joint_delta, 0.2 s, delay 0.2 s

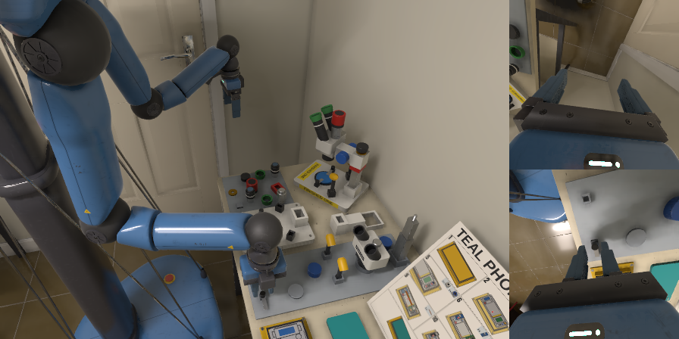R joints 26 -14 110 3 -97 71, 320 -323 54, 1 5 -100, 99 -12 0, 27. L joints 18 9 106 0 -115 -18, 457 335 162, 0 0 -100, 0 100 0, 94. Torso joints 726. Base. Camera 160 -731 801, 26 72 -65, 94 -35 -1

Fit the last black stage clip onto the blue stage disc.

R500503458500539499500 B500500500
